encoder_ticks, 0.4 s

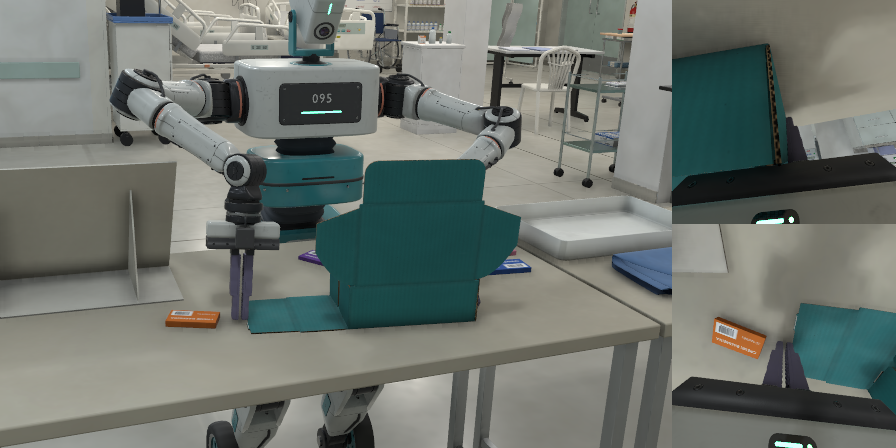R joints 105 43 -124 86 -88 63 -129, 568 -310 15, 19 -9 -98, 16 98 -6, 6. L joints 84 30 -105 89 -151 49 -98, 680 104 31, 78 -12 -61, 16 99 0, 9. Torso joints 296. Base. Camera 1892 -665 607, -89 36 -29, 37 93 3
3248,2532,638,3022,1044,2766,582,6,3000,2384,852,3065,332,2611,927,9,296,0,0,2048

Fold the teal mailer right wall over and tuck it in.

3252,2528,644,3022,1051,2770,582,9,2980,2387,851,3066,281,2606,956,7,296,0,0,2048
